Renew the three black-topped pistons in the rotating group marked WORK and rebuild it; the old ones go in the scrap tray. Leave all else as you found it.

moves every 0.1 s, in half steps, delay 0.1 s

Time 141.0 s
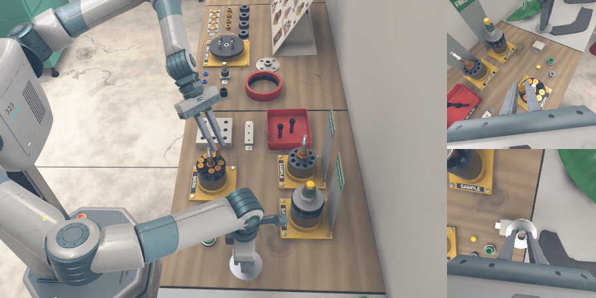C549 R499750364500600500495500400029e418670337 L482730449534582454420500440019e432650558

L498536502
L496538500
L496538500
L496536500e509524489
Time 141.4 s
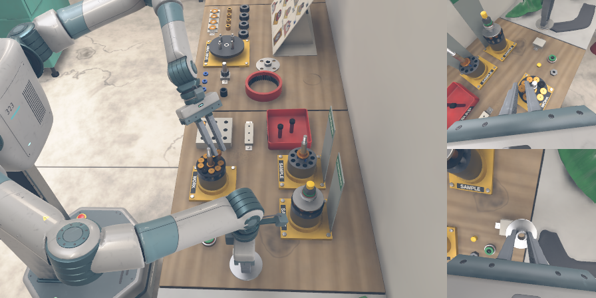C549 R499750364500600500495500400029e418670337 L482737449534582454420500440019e433654557

L498536500
L498540502
L498544500
L500540500
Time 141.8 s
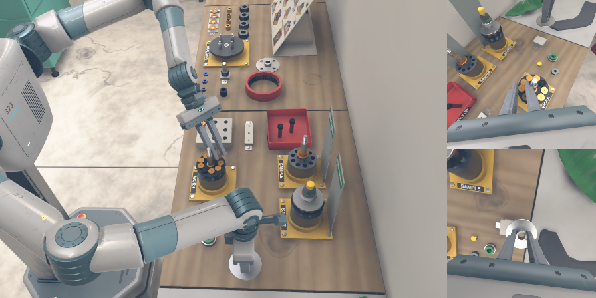C549 R498750364500600500495500400029e418670337 L482741449535581453420500440019e434657557

L500530500
L500522500
L498508502
L496500504
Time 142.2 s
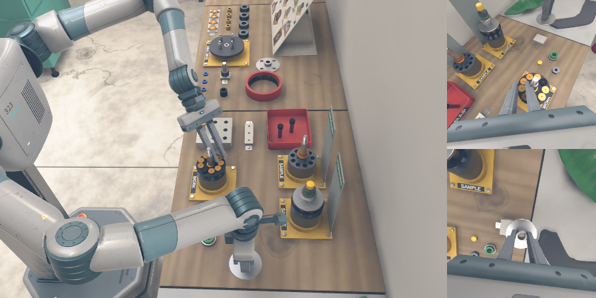C549 R498750365500600500495500400029e418670337 L482743449535581453420500440019e435659557

L496498504
hold
hold
L496498502502500500510
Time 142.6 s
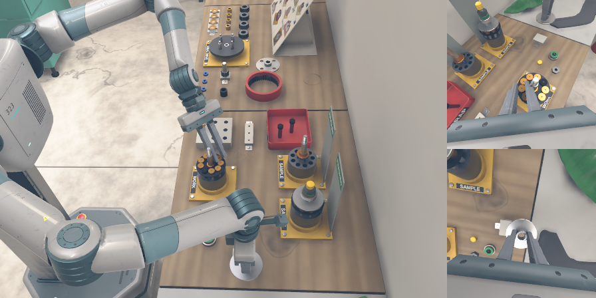C549 R499750364500600500495500400029e418670337 L482743449534582454420500440019e435659557

L496498502502500500505
L492498501
L494488501
L496476502e498482498
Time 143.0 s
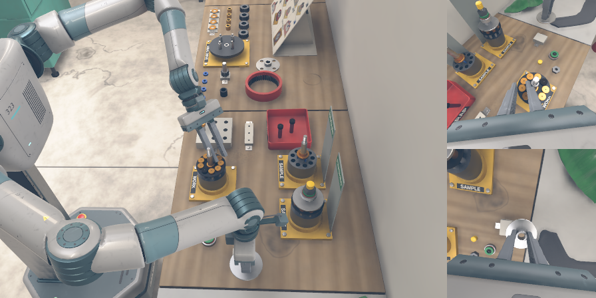C549 R499750364500600500495500400029e418670337 L482743449534582454420500440024e435658557

L500458504e494472503
L503444506e492464503
L503432506e490462505
L500428504e490460501
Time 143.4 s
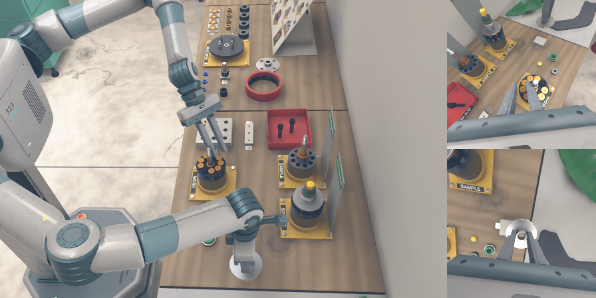C549 R499750364500600500495500400029e418670337 L482736450534582454420500440024e434654557

L500424502e488460503
L494426499500496500500e492466497
L475438476500482500500e504482479
L455454453500464500500e517484450
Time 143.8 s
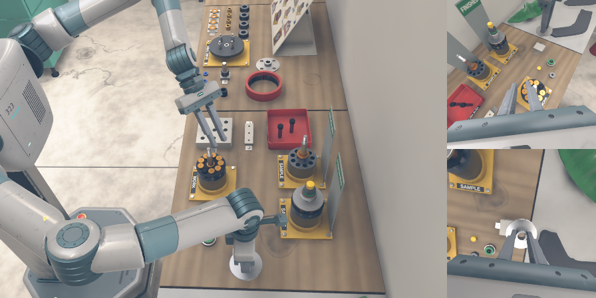C549 R499750364500600500495500400029e418670337 L482724450535582455421500439024e431647558

L436482432500450498500
L434508427500444498500
L450548443500458498500
L471580469e530550440
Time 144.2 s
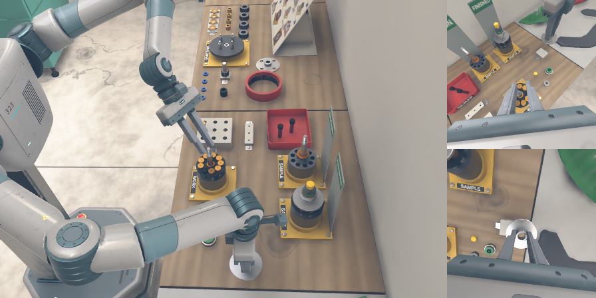C549 R499750364500600500495500400029e418670337 L473722439546582466440501420024e435644547

L489596493e523568471
L496592504498498500500e517564490
L496564504e512550495
hold
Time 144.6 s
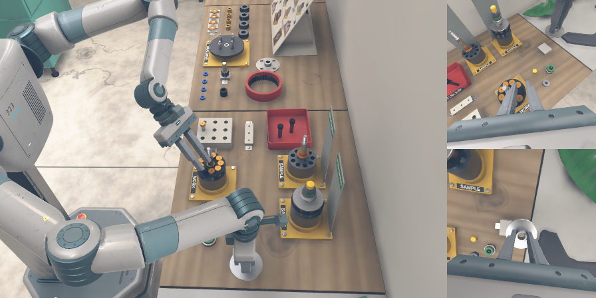C549 R499750365500600500495500400029e418670337 L471737437548582469445500416024e439653538

hold
hold
L498498502
hold
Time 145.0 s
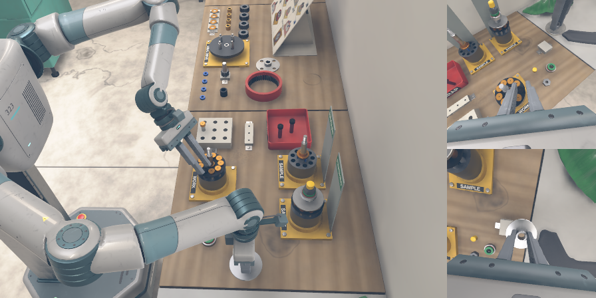C549 R499750364500600500495500400029e418670337 L471740436548582469445500416024e440656538

hold
hold
L498498504
hold
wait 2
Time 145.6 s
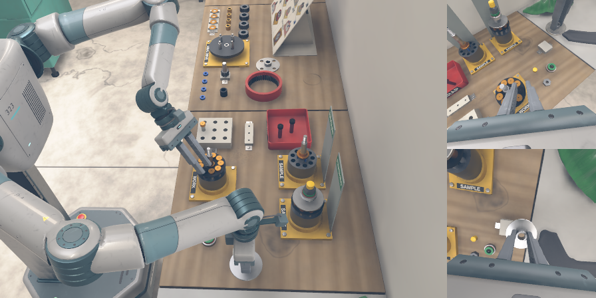C549 R499750364500600500495500400029e418670337 L471740437548582469445500416024e440656538

L501502508
L503506512
L503516512
L501522508
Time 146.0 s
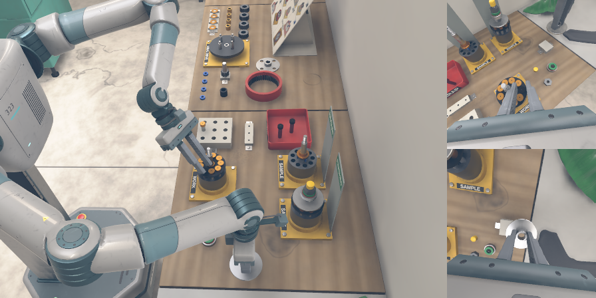C549 R499750364500600500495500400029e418670337 L471740438548582469445500416024e440656539

hold
L498512504
hold
hold
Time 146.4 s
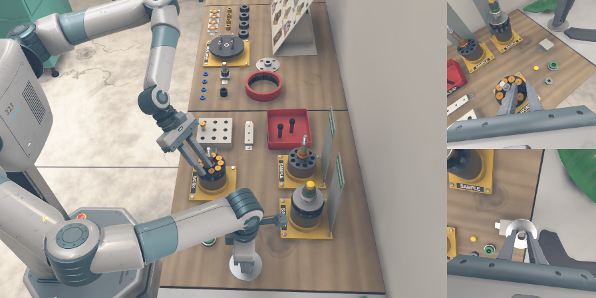C549 R499750364500600500495500400029e418670337 L471743438548582469445500416024e440659539

hold
L498502504500500500476
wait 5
L498488502
L496474502
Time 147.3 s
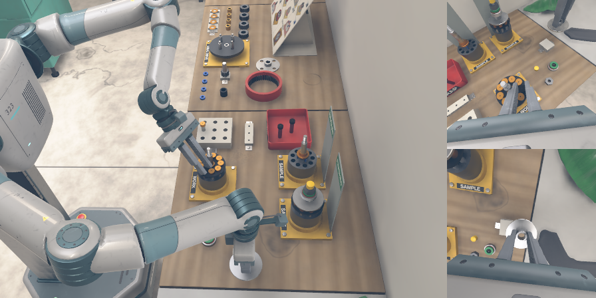C549 R499750364500600500495500400029e418670337 L472743438548582468445500416019e440659540

L496460502e496472498
L496444502e494462499
L494426503e490450501
L494404503e485440506
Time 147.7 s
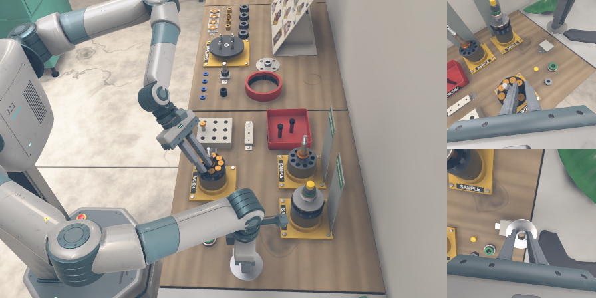C549 R499750364500600500495500400029e418670337 L472739438548582469445500416019e439655540

L494388503e481432506
L496384502e477428509
L498384502e475428509
L503386506e473432511
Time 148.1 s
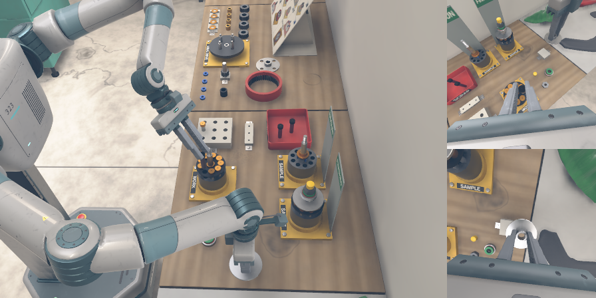C549 R499750364500600500495500400029e418670337 L471722438548582469445500416019e436644541

L521404528e475454529
L544426556e475478551
L569458581e479506567
L582482594e482522572
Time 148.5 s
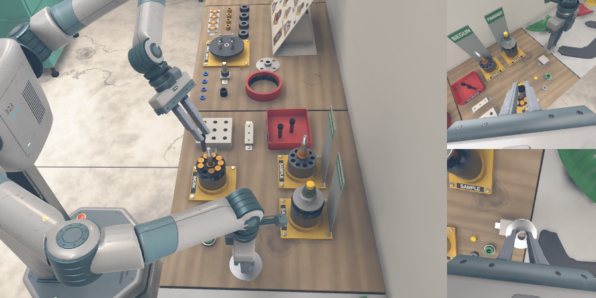C549 R499750364500600500495500400029e418670337 L474706441548582469445501416019e432634546

L587500599e485534568
L587510599e489538562
L585518599e490542555
L585520597e491542549
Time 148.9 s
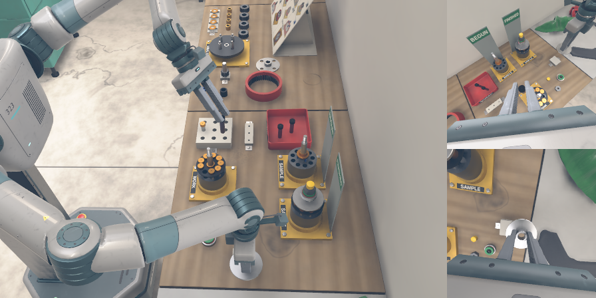C549 R499750364500600500495500400029e418670337 L489704457548582468445500417019e428638558

L585526597e494544541
L585530596e496544535
L583534596e499548528
L582540594e502550522
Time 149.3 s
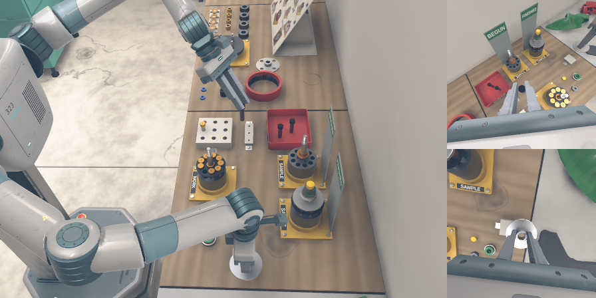C549 R499750364500600500495500400029e418670337 L504709473548582468445500417019e427645566

L580544592e506552515
L580550590e511556507
L576558588e512560503
L573564585e512560499
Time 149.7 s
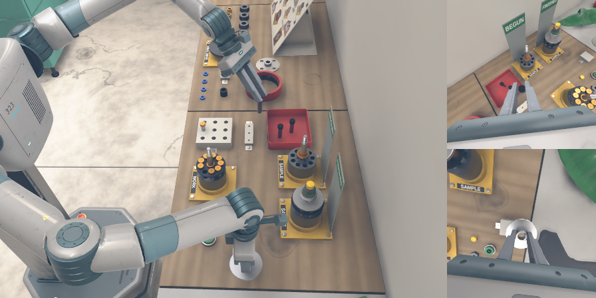C549 R499750365500600500495500400029e418670337 L518717488547582468445500417019e427653570

L569574579e517562490
L562584572e517564486
L548596557
L535604541
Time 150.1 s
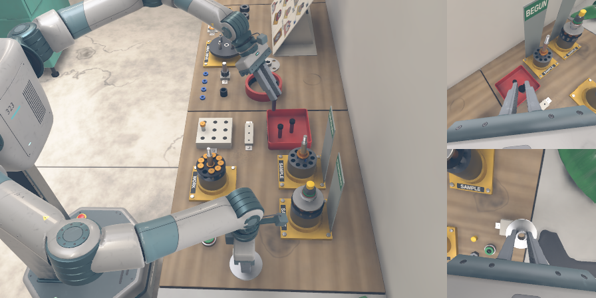C549 R499750365500600500495500400029e418670337 L531729501548582468445500417019e428663571

L517596524
L505580512
L498564502
L496554500
